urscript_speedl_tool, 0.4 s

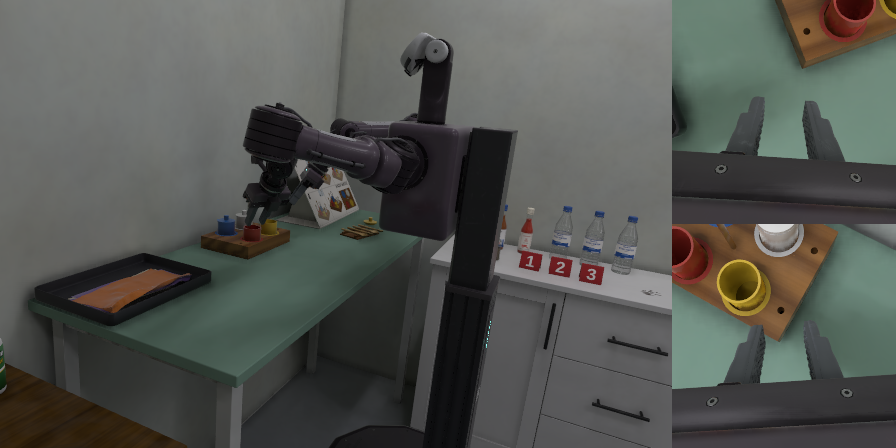R -115 345 1629, -54 84 -9, -14 1 99, 33. L -190 343 1310, -34 84 42, 77 0 63, 33. Base. Camera 489, 2 25 97, 100 -8 0

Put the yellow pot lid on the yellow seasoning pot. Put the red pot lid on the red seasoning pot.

speedl(in_tool([-0.089, -0.062, -0.059, -0.29, -0.01, 0.43]), a=5) # right
rq_move(178) # right
speedl(in_tool([0.037, 0.083, 0.023, -0.05, 0.02, 0.06]), a=5) # left
rq_move(178) # left
set_base([0.000, 0.000, 0.000])
